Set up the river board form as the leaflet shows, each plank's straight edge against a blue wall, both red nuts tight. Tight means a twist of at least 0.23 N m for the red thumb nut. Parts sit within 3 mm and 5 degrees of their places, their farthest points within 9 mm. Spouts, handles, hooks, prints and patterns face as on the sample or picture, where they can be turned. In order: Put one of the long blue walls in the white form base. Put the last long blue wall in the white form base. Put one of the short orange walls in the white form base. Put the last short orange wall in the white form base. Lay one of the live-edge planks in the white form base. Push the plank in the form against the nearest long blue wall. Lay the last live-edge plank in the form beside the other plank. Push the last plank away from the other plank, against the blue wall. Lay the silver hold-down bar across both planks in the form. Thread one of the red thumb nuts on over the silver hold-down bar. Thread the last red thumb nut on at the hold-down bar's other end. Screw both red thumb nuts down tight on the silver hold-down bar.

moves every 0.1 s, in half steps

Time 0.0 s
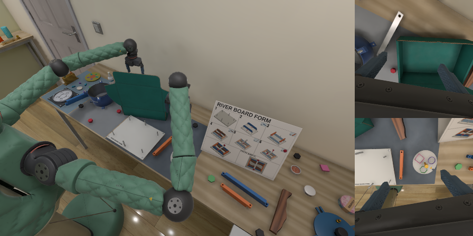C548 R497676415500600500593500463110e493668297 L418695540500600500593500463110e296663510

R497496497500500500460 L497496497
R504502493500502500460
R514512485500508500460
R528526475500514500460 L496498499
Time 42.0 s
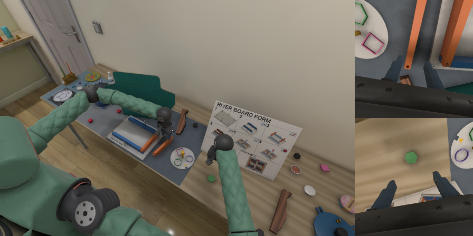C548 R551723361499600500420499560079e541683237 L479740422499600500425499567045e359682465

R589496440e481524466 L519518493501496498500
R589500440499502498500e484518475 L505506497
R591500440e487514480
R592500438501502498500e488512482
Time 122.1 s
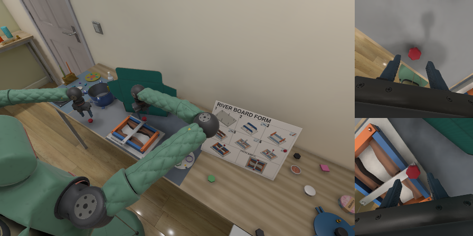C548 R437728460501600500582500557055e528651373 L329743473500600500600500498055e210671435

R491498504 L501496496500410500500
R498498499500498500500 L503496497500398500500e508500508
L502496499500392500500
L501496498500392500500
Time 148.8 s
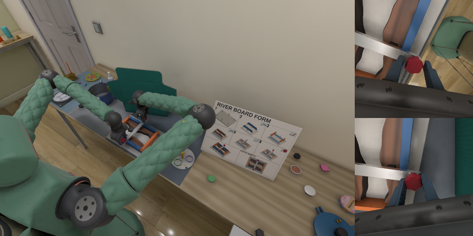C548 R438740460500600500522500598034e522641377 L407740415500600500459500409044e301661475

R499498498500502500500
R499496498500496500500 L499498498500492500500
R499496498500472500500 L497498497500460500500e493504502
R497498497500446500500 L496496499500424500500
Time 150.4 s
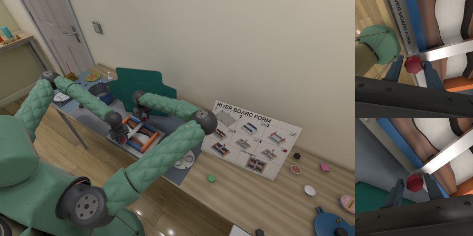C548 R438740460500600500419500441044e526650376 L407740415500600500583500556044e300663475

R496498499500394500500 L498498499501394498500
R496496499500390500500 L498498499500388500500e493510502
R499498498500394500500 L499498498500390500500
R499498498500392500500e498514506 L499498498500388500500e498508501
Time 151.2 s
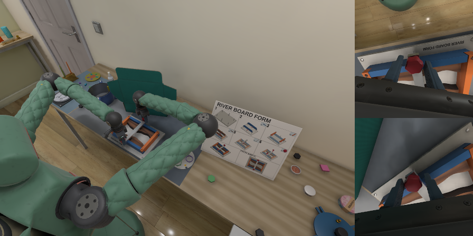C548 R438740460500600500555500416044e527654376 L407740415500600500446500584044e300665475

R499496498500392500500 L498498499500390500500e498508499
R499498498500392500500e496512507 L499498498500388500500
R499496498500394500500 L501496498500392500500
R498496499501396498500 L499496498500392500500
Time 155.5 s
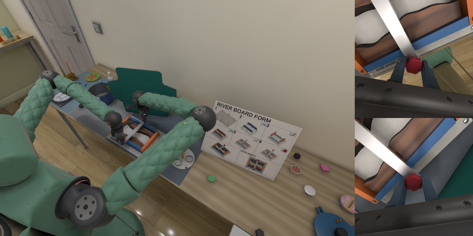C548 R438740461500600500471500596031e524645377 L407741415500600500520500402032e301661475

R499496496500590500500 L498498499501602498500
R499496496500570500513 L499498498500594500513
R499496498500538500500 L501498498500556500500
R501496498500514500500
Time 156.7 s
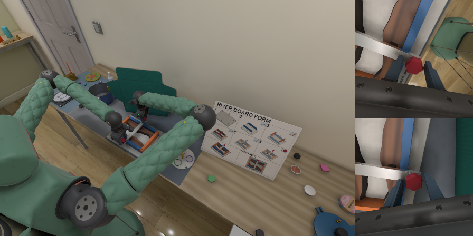C548 R438740460500600500515500599044e523643377 L407741415500600500468500405045e300660475

R498496499500418500500 L499496498500402500500
R499496498500402500500 L499498498500396500500
R499498498500392500500e500522506 L498498499500390500500e498512501
R499498498500392500500 L498498499500388500500
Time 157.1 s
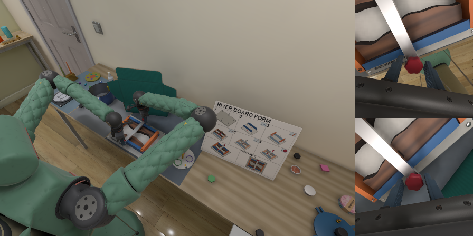C548 R438740460500600500456500590044e524645377 L407741415500600500535500406045e300661475

R499496498500394500500 L499498498500390500500e500508500
R499498498500392500500 L499498498500390500500
R498496499502392501500e501518504 L501496498500390500500
R498498499502392501500 L499498498500390500500
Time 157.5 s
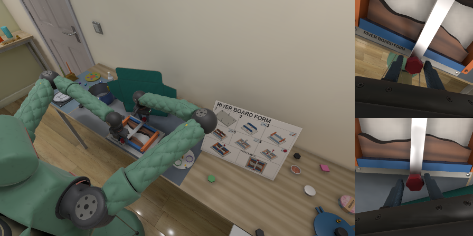C548 R438740460500600500402500519044e525648376 L407741415500600500596500474045e300662475

R498498499500394500500 L499496498500392500500e496508501
R499498498501394498500 L498498499500392500500
R499496498501394498500e498516508 L498498499500390500500
R496496499500392500500 L499498498500390500500
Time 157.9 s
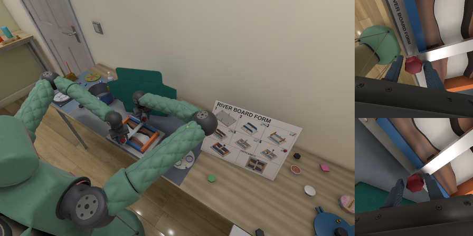C548 R438740460500600500419501442044e526651376 L407741415500600500584500554045e300663475

R496498499500392500500e498516508 L499498498500392500500e498508501
R499498498500392500500 L499498498502390501500
R499496498500392500500 L499496498502388501500
R499498498500394500500e498516508 L499498498501390498500e496512499
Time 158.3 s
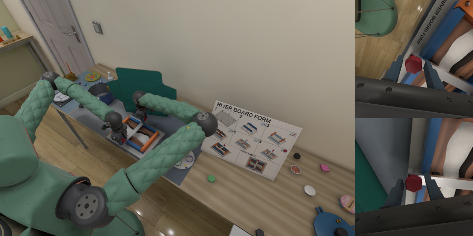C548 R438740460500600500487500401044e526653376 L408741415500600500517500599045e300664475

R498498499500392500500 L498498499501390498500
R498496499501392498500 L496498499500390500500e498510499
R499498498501394498500e498514506 L499498498500392500500
R499496498498394499500 L501496498500392500500
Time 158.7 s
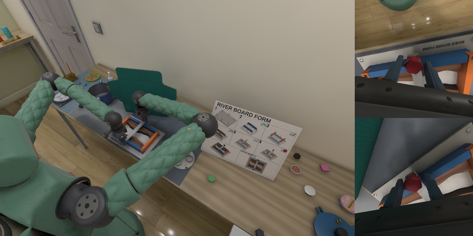C548 R438741460500600501563500423044e527655376 L407741415500600500439500579045e300665475

R498496499498392499500e495512509 L499498498500390500500
R498498499500394500500 L498498499500390500500e496510501
R498498499500392500500 L498496499500388500500
R499498498500394500500 L499496498500390500500
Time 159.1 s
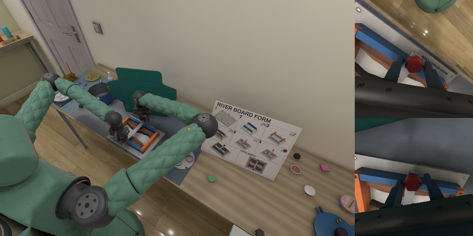C548 R438740460500600500600500494044e527656376 L407741415500600500400500506045e299666476

R499498498500412500500 L499500498500400500500e496512501
R499496498500432500500e493508509 L499498498500412500500
R499496498500460500500 L499498498500444500500
hold
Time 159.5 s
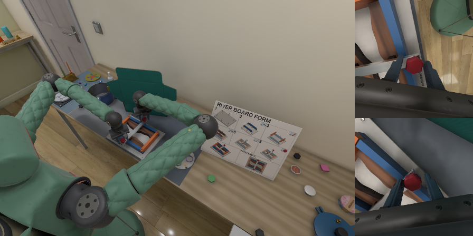C548 R438740460500600500590500544044e527657376 L408741415500600500415500447045e299667476

hold
R498498499501500498460 L499498498500500500460
R498498499501500498460 L499498498500500500460
R498496499500502500460 L498498499500500500460
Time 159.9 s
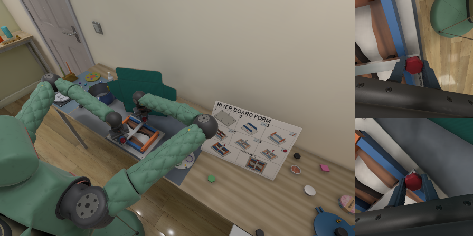C548 R437741460500600500589500545033e527657376 L408741415500600500416500446033e299667476

R500496500 L498496499500500500490
L498496499500500500490
R500496500500500500500 L498496499500500500490
hold
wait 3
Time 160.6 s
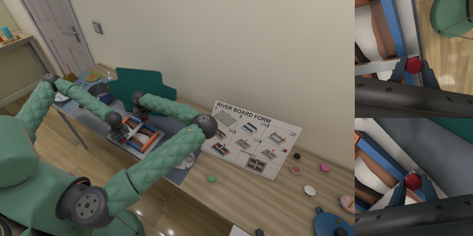C548 R437741460500600500590500544032e527657376 L407741415500600500416500446032e299667476

R500496500500528500500 L498496499501540498500
R500496500500558500500 L498496499501580498500
R500496500500584500500 L498496499502602501500e498496501
R502496501500600500500 L498496499502608499500
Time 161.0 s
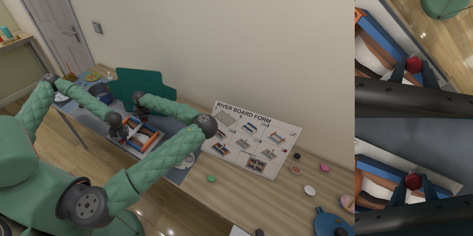C548 R437741460500600500600500508032e527657376 L407741415500600500400500492032e300667476

R502496501500606500500e494498507 L500498500501608498500e500496500
R502496501502610501500 L500498500501610498500
R502496501502610501500e494498507 L500498500501610498500
R504496501500610500500 L500498500501610498500
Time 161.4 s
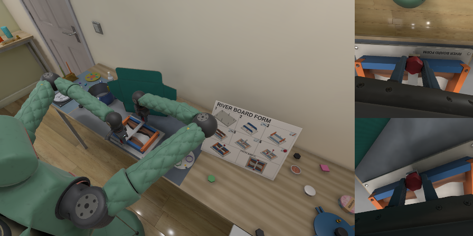C548 R437741460500600500567500426032e526655376 L407741415500600500435500576032e300665476

R504496499500608500500 L500498500501610498500e496500499
R504496499502608501500 L500498500500610500500
R504496499502610499500e494496507 L500498500500610500500
R503496497501612498500 L501498498500612500500
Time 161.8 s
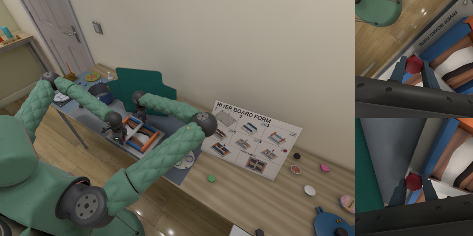C548 R437741461500600500503500400032e526654376 L407741415500600500501500600032e300664475

R503498497500610500500e493496509 L501498498500612500500e496500499
R503498497500612500500 L498498499500612500500
R501498496500616500500 L498498499500614500500e498500499
R498498499500614500500 L498498499500614500500
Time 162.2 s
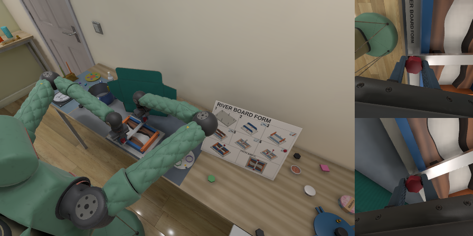C548 R438741460500600500422500437032e526652376 L407741415500600500581500559033e300663475

R498498501500612500500e491494510 L498498499500616500490e498500499
R499498502501610498500 L498498499500614500490
R502498501501614498500 L501498498500616500490e498500501
R502496501500614500500 L499498498500616500500
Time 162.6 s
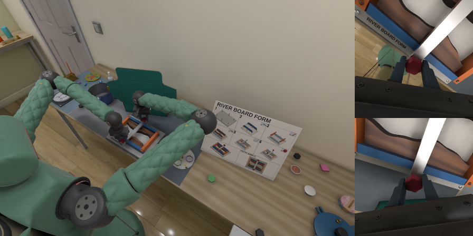C548 R437741460500600500401500512033e525649377 L407741415500600500598500480033e300662475

R502496499500612500500e491496510 L499496498500612500500
R502496499501612498500 L499496496500616500500
R502498499501610498500e492492508 L499498498500612500500e499500502
R503498497500614500500 L499498498500614500500
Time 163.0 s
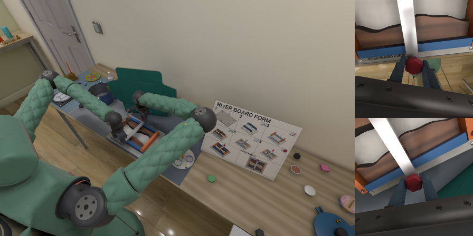C548 R437741461500600500442500582032e524646377 L408741415500600500550500413033e300661475

R501496496500612500500 L499498498500616500500e496500501
R501498496500610500500e489490509 L499498498500612500500
R501498496500594500500 L498498499502608501500
R499496496500570500500 L498498499500592500500
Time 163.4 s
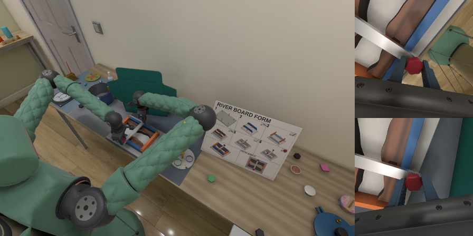C548 R438741461500600501509499600033e523643377 L408741415500600500474500403033e301660475

R499496498498544499500 L498498499500558500500
R499496498
R499496498500506500500
hold
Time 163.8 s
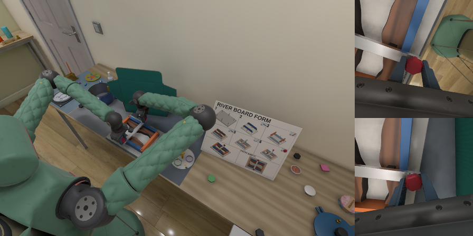C548 R438741460500600500522500598032e523643377 L408741415500600500458500409032e301661475

L498498499500502500500
hold
hold
R499496498501520498500
R499496498500536500513 L498498499500500500513
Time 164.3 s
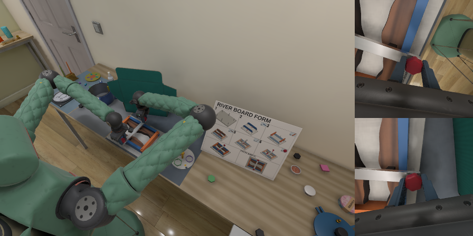C548 R438741460500600500527500596032e523642377 L408741415500600500457500410032e301661475

R499496498500526500500
R499498498500510500500
hold
R498496499500496500500 L499496498500494500500
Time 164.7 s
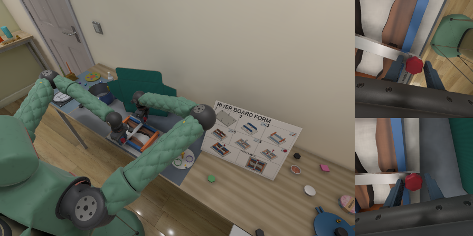C548 R438741460500600500538500592045e523642377 L407741415500600500458500409045e300661475

R498496499500468500500 L499496498500460500500e500502500
R499498498500438500500 L499498498500422500500
R499498498501414498500 L499498498500400500500
R499498498501398498500e498520508 L499498498500394500500e498508501
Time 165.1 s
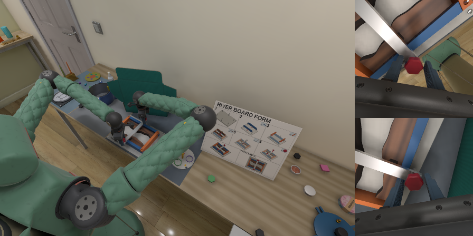C548 R438741460500600500488500599045e523644377 L407741415500600499516500401045e300661475

R498496499500392500500 L498498499502390501500
R498496499500394500500 L498498499502390501500
R499498498500404500500e500518506 L499498498501396498500e494510500
R499498498500424500500 L499496498501410498500
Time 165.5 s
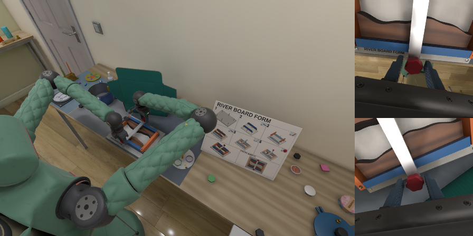C548 R438741460500600500428500569045e524647377 L407741415500600500576500436045e300662475

R498496499500456500500 L499496498500442500500
R498496499500486500500
hold
R499498498500500500460 L498498499500500500460
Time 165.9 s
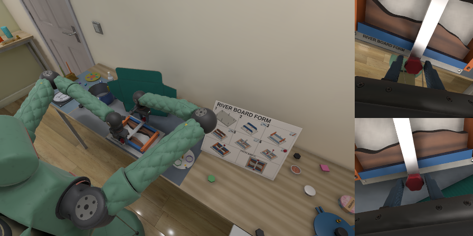C548 R438741460500600500415500553045e525647377 L408741415500600500590500457045e301662475

R499498498500502500460 L498498499500500500460
R497496497500502500460 L499496498500500500460
R499496498500500500464 L499496498501500498463
hold
hold
